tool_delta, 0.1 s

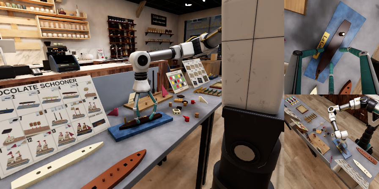R -8 334 664, 1 100 1, 53 0 -85, 65, tips 0 -38 199, 32 19 199, -36 19 200. Base. Camera 386, -1 30 95, 100 3 0

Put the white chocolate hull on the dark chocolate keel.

R476505459500500498499i499500500m503500499 B500500500
